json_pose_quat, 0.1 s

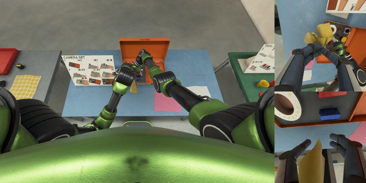R 532 13 107, -47 -1 -88, 2 -100 0, 50, tips 0 -34 145, 12 33 147, -12 33 146. L 452 62 303, 20 -2 -98, 97 11 20, 0, tips 0 7 143, 12 -5 145, -12 -6 145. Base. Head 0 69. Camera 90 0 953, 36 0 -93, 0 -100 0
{"right": {"position": [0.532, 0.013, 0.107], "rotation": [0.003, 0.970, 0.011, -0.242], "gripper": 0.050, "thumb": [0.000, -0.034, 0.145], "index": [0.012, 0.033, 0.147], "middle": [-0.012, 0.033, 0.146]}, "left": {"position": [0.452, 0.062, 0.303], "rotation": [0.082, 0.663, 0.741, 0.062], "gripper": 0.000, "thumb": [0.000, 0.007, 0.143], "index": [0.012, -0.005, 0.145], "middle": [-0.012, -0.006, 0.145]}, "base": [0.000, 0.000, 0.000], "head": [0.000, 1.199]}

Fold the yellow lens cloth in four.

{"right": {"position": [0.523, 0.015, 0.104], "rotation": [0.005, 0.971, 0.019, -0.238], "gripper": 0.048, "thumb": [0.000, -0.032, 0.145], "index": [0.012, 0.031, 0.147], "middle": [-0.012, 0.032, 0.147]}, "left": {"position": [0.452, 0.063, 0.303], "thumb": [0.000, 0.003, 0.142], "index": [0.012, -0.002, 0.144], "middle": [-0.012, -0.003, 0.144]}, "head": [0.000, 1.197]}
